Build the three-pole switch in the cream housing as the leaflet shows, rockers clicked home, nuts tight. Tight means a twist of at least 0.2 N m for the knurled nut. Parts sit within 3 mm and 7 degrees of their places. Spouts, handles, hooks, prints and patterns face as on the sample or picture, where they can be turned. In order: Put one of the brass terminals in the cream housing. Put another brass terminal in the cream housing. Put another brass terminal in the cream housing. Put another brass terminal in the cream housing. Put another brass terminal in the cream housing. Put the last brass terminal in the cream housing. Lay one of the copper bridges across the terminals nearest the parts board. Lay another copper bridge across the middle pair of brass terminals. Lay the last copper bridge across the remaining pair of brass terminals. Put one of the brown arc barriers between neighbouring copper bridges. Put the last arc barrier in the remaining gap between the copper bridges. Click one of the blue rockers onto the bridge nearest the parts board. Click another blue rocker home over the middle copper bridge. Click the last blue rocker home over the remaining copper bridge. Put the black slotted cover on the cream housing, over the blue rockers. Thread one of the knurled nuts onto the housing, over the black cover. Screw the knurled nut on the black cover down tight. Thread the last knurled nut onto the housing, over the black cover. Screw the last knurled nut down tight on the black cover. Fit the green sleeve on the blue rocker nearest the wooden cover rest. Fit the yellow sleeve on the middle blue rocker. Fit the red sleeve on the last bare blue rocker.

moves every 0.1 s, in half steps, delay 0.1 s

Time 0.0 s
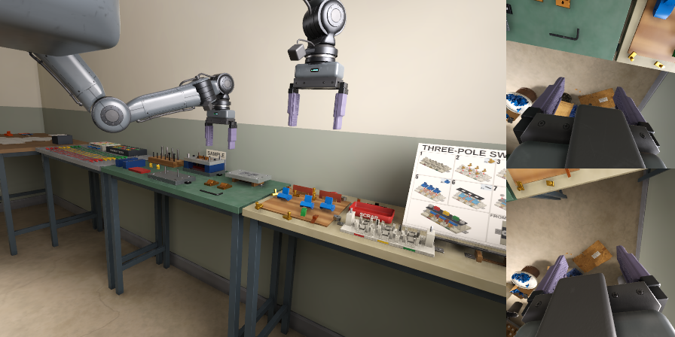C512 R535505400500600500583500444094e533390340 L473531488500600500583500444094e399505444

hold
L496502501
L492506501500498500500
L476518504498496498500
L457530507497492496500
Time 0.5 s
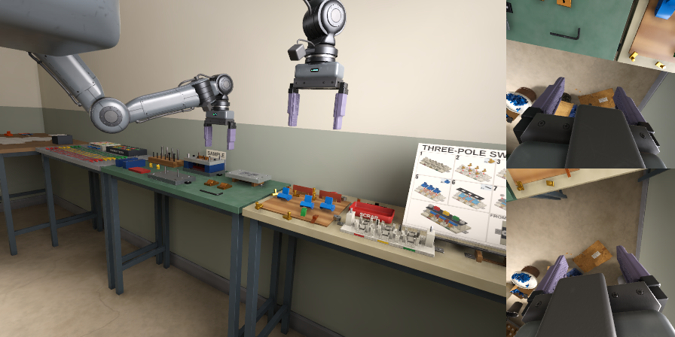C512 R535505400500600500583500444094e533390340 L471532488500600500584500445094e398505443

L440540508497490494500
L430544507497488494500
L424544506497486496500
L420540507500486498500
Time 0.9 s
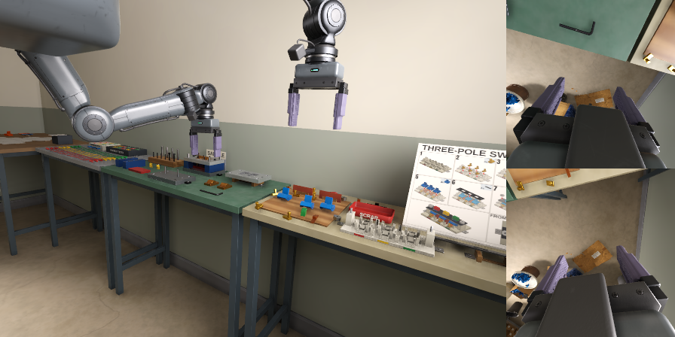C512 R535505400500600500583500444094e533390340 L457541490505600498588495452094e389511439

L416538508502486500500
L414534506502488500500
L411530502502488502500
L407528503504488501500
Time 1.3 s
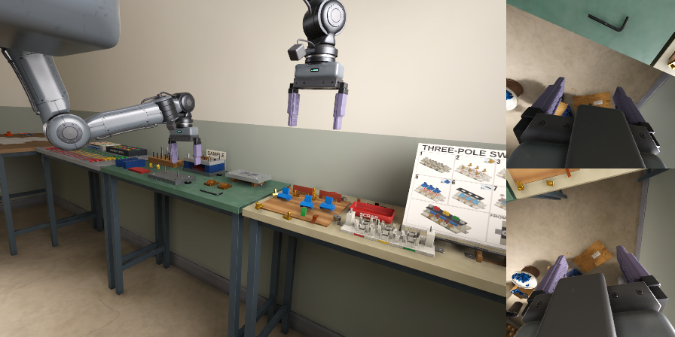C512 R535505400500600500583500444094e533390340 L438549491506600499592494462094e375517431

L405524503505488503500
L405520499505488505500
L405514499507488505500
L402510498509490505500
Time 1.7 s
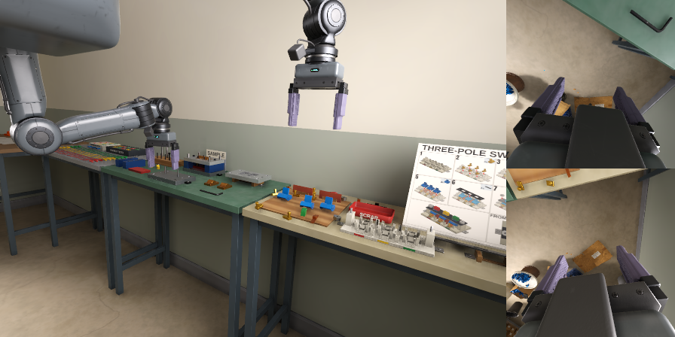C512 R535505400500600500583500444094e533390340 L417554491503600503595498470094e360520424

L402506496509492507500
L404500495509492509500
L406494495509492509500
L406490493509494509500
